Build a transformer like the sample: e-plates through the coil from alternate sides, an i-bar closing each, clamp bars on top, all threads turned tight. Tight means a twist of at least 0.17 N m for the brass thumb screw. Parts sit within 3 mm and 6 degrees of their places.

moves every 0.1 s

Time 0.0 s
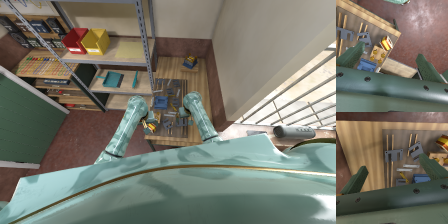C561 R529670333500600501402500482110e549610262 L466656314500600500402500482110e440609248 E490561

hold
Re504500501
Re509500503
hold
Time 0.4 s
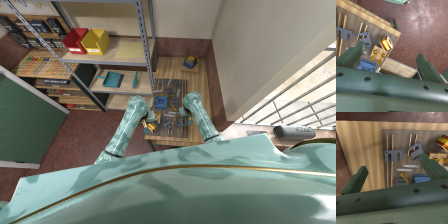C561 R529670333500600501402501482110e551610263 L466656314500600500402500482110e440609248 E490561

hold
hold
hold
B500501499
B499503495
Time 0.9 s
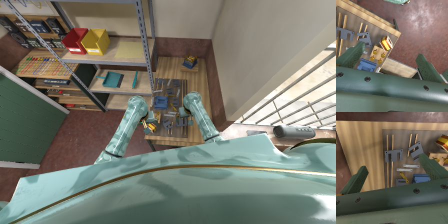C561 R529670333500600501402500482110e551610263 L466656314500600500402500482110e440609248 E490561

B499506491
B499509486
R499499499 B498511482
B497514478
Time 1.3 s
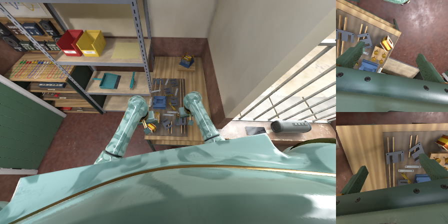C561 R529670333500600501402500482110e552610264 L466656314500600500402500482110e441609247 E490561

L500499499 B497517473
B496519469
B496522465
B496524461
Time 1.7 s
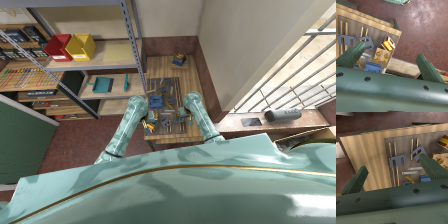C561 R529670333500600501402500482110e552610265 L466656314500600500402500482110e441609247 E490561

B495527458
B495529454
B495531450
B495533448
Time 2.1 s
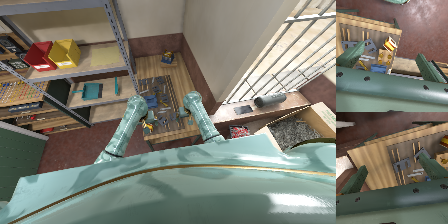C561 R529670333500600501402500482110e552610265 L466656314500600500402500482110e441609247 E490561

B494536444
B494538441
B494540438
B494541435
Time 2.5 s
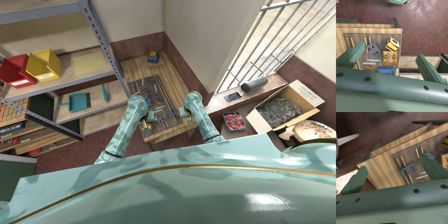C561 R529670333500600501402500482110e551610263 L466656314500600500402500482110e440609248 E490561

B494542432
B494543431
B493545429
B493547427
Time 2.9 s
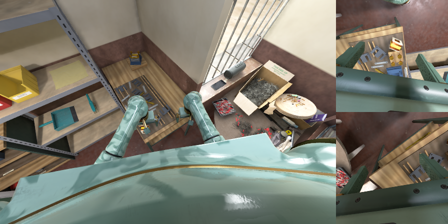C561 R529670332500600501402500482110e553610266 L466656314500600500402500482110e442609247 E490561

B493548426
B493548425
B494548423
B494549422
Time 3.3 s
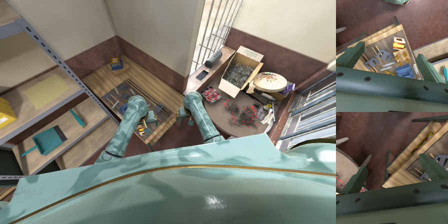C561 R529670333500600501402500482110e551610264 L466655314500600500402500482110e440609248 E490561

B493549422
B493549422
B493550422
B493550422
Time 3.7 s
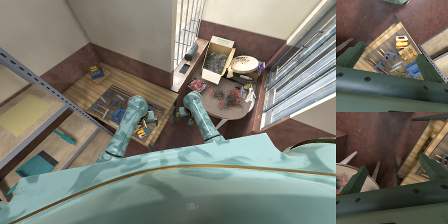C561 R529670333500600501402500482110e553610266 L466655314500600500402500482110e442609247 E490561

B493549423
B493550422
B493549423
B493547425
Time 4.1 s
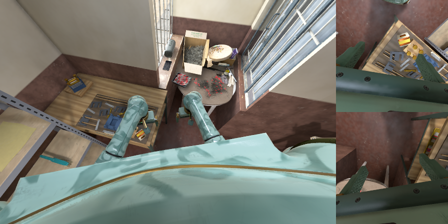C561 R529670333500600501402500482110e553610266 L466656314500600500402500482110e442609247 E490561

B494547426
B494546427
B493544430
B493543432
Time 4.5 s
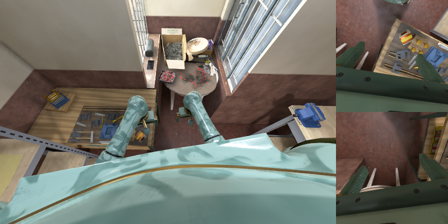C561 R529670333500600501402500482110e553610265 L467656314500600500402500482110e442609247 E490561

B494542434
B494541436
B494539439
B495536443
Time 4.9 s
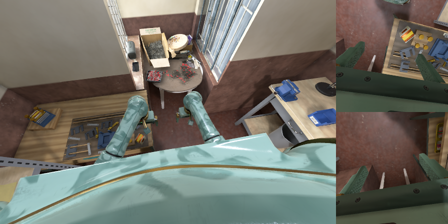C561 R529670333500600501402500482110e553610265 L467656314500600500402500482110e442609247 E490561

B495534446
B494533448
B495530452
B495528456
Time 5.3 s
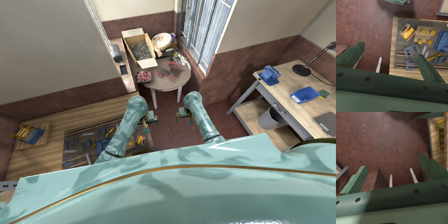C561 R529670333500600501402500482110e551610263 L466656314500600500402500482110e440609248 E490561

B495526460
B496523463
B497520467
B497518471
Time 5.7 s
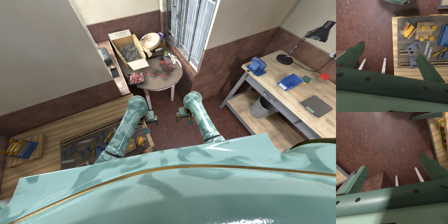C561 R529670333500600501402500482110e552610264 L467656314500600500402500482110e441609247 E490561

B497516476
B498513480
B498510484
B498507489
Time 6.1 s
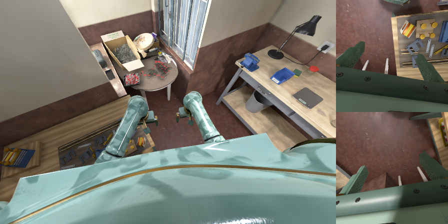C561 R529670333500600501402500482110e552610264 L467656314500600500402500482110e441609248 E490561

B499504493
hold
hold
hold
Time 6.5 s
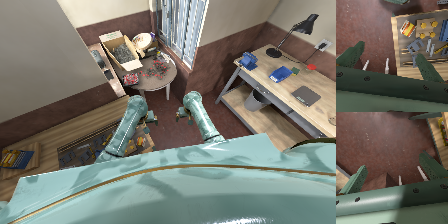C561 R529670333500600501402500482110e551610263 L466656314500600500402500482110e440609248 E490561

hold
hold
R500504500e500504500 L500504500e500504500
R500511500e500511500 L500511500e500511500
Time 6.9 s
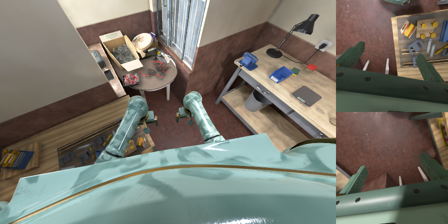C561 R529670333500600501402500482110e551610263 L467656314500600500402500482110e440609248 E490561

R500518500e500518500 L500518500e500518500
R500523500e501521500 L500523500e499521500
R500526500e502521501 L500526499e498521500
R500522500e501520500 L500522499e499520500
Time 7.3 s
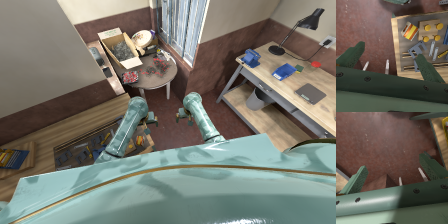C561 R529672332500600501402500482110e552610263 L466657314500600500402500482110e439609247 E490561

R500518499e500520499 L500519500e500520500
R500519499e500520499 L500519500e500520500
R500520500e500520500 L500520500e500520500
R500519500e500520500 L500519500e500520500
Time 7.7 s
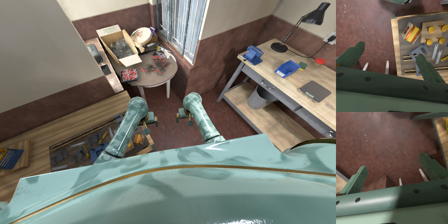C561 R529672332500600501402500482110e552609263 L466657314500600500402500482110e439608247 E490561

R500519500e500520500 L500519500e500520500
R500518500e499520499 L500517500e501520500
R500512500e498519499 L500512499e503519500
hold
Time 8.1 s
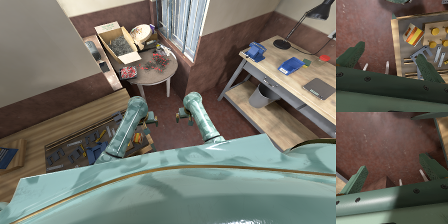C561 R529670332500600501402500482110e552610263 L466656314500600500402500482110e440609247 E490561

hold
hold
L500501500
hold
hold
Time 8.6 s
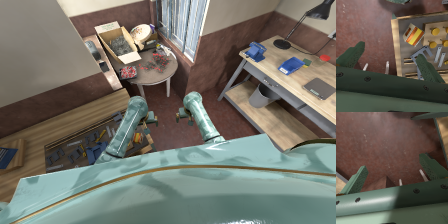C561 R529670332500600501402500482110e551610263 L467656314500600500402500482110e440609247 E490561

Le483499508
Le466495516
L500500500e461490521
R500500500 Le462486523
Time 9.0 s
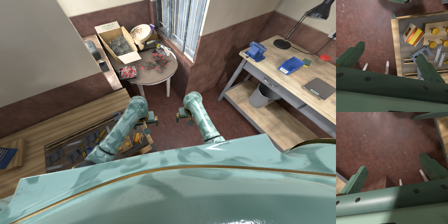C561 R529670332500600501402500482110e551610263 L467655314499600500402499482110e429607253 E490561

L500500500500500499500e464483525
Le467480526
Le471477527
Le475474528
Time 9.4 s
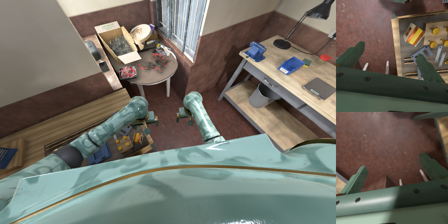C561 R529670332500600501402500482110e551610263 L467655314499600500402500481110e415599264 E490561

Le479472528
Le483471528
Le487470528
L500500499e490468527
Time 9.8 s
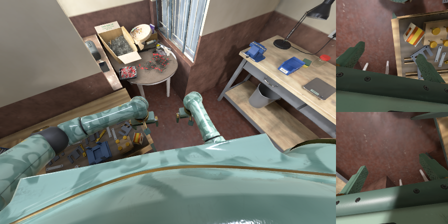C561 R529670332500600501402500482110e551610263 L467656314500600500402500481110e407586276 E490561

Le495477519
L499499500
hold
L500499500500501500500
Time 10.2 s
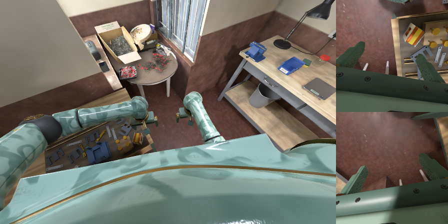C561 R529670332500600501402500482110e551610263 L466656314500600500402500481110e406580281 E490561

hold
hold
Re516500506 L501500499
Re531498513
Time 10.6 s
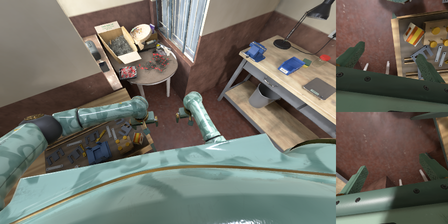C561 R529670332500600501402500482110e554610264 L466655314500600500402500482110e406580281 E490561

Re536495517
Re536492520
R501500500e535490523 L500500500
Re533487524
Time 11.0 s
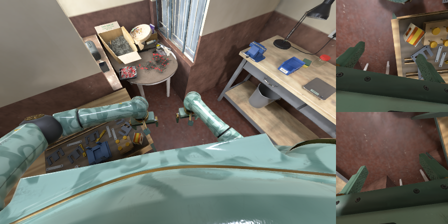C561 R529670332500600501402501482110e569607272 L467656314500600500402500482110e406580281 E490561

Re530484526
Re526481527
Re523479527
R501500500500500500500e519478527
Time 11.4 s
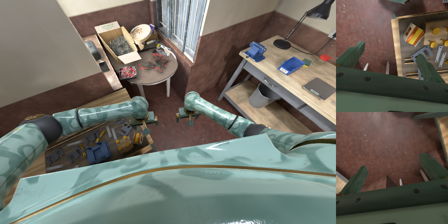C561 R529670332500600501402500482110e580600284 L467656314500600500402500482110e406580281 E490561

R501500500e516477527
Re512476527
Re509476526
R502499500e506477524
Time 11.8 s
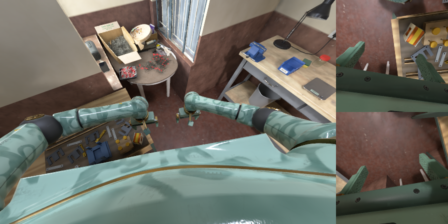C561 R529670332500600502402501482110e586590295 L467656314500600500402500482110e406580281 E490561

Re503485515
hold
hold
R500500499
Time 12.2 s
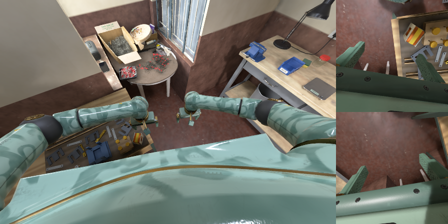C561 R529670332500600501402500482110e586586299 L467656314500600500402500482110e406580281 E490561

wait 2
R500499500 L500499500
Re501502502 Le498501502
hold
Re503505502 Le497504502
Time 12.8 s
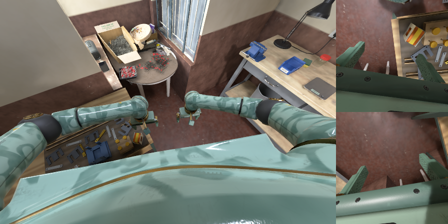C561 R529669332500600501402500482110e587585299 L467654314500600500402500482110e406580281 E490561

Re504506502 Le497505503
Re504507502 Le496506503
Re504507503 Le496506503
R500499500e505509503 Le496507504
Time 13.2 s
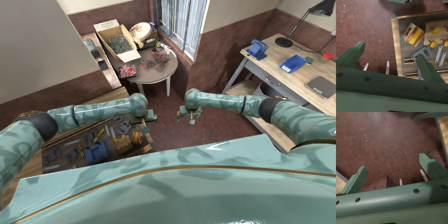C561 R529664332500600501402500482110e589583300 L467649313500600500402500482110e404577282 E490561

Re505510503 L500499500e496508504
Re505510504 Le496509505
Re506510505 Le496509505
Re506512505 Le495509506
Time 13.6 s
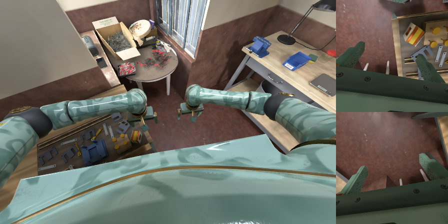C561 R529657331500600501402500482110e592581301 L467643313500600500402500482110e402575284 E490561

Re505512505 Le495509506
Re505512505 Le496509506
Re504511505 Le496508506
Re504511505 Le497508506
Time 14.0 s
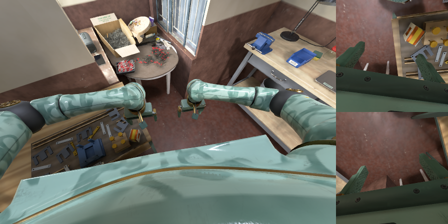C561 R529647330500600501402500482110e594577302 L467633312500600500402500482110e401569286 E490561

Re504511505 Le497507507
Re504511506 Le497507507
R500500500e504511506 Le497508507
Re503511506 Le497508507
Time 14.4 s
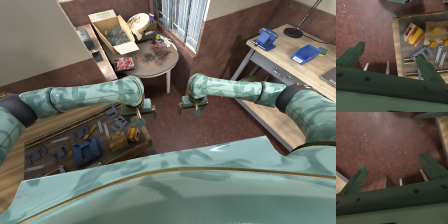C561 R529638329500600501402500482110e596573304 L467624311500600500402500482110e399563288 E490561

Re503511506 Le497507507
Re503510507 Le497506507
Re503510507 L499500500e497506507
Re503511507 Le498507507
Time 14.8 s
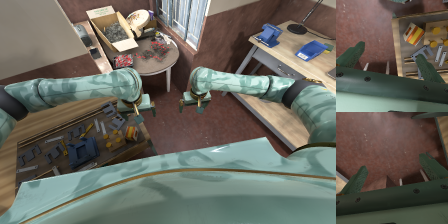C561 R530630328500600501402500482110e598569305 L467616310500600500402500482110e398558289 E490561

R500500500e502511507 Le498507507
Re502510507 Le498506507
Re502510507 Le499505507
R500500500e501509507 Le499505507
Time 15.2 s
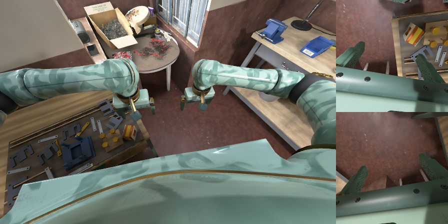C561 R530620326500600501402500482110e600564306 L468606308500600500402500482110e398551290 E490561

Re501507506 Le499504505
Re500505505 Le499503504
Re500504504 L500501499e500503503
Re500504503 Le500503503
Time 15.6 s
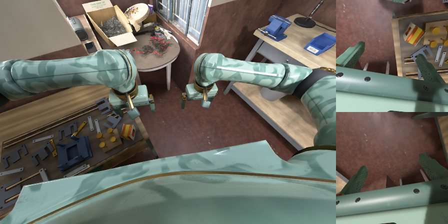C561 R530614324500600501402500482110e600560307 L468600306500600500402500482110e398547291 E490561

R500501500
Re500502502 Le500501501
hold
hold
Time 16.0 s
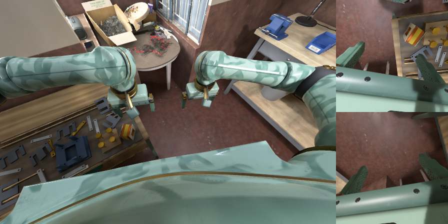C561 R530612324500600501402500482110e600559307 L468598306500600500402500482110e398545291 E490561

hold
hold
E507499
E527495
E557489
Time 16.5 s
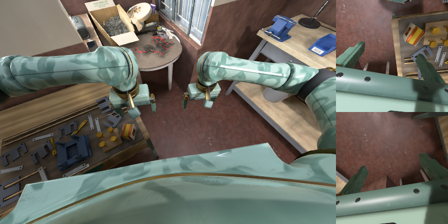C561 R533613323500600501401500485110e603560303 L470598307500600500401500486110e400545294 E492561

E590483
E618477
L500500500 E637474
E647472
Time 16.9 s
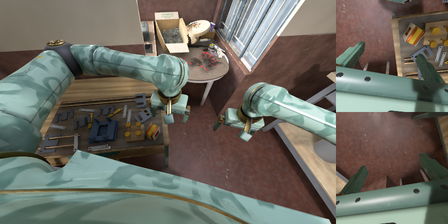C556 R569614297500600501405500531110e622561248 L505600310500600500405500531110e436547331 E518556

E643473
E629475
E604480
E571486
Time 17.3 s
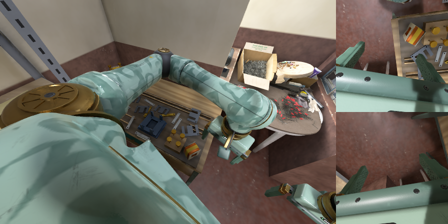C550 R592616246501600500438500578110e609563176 L546602292500600500438500578110e500549347 E552549

hold
hold
hold
hold
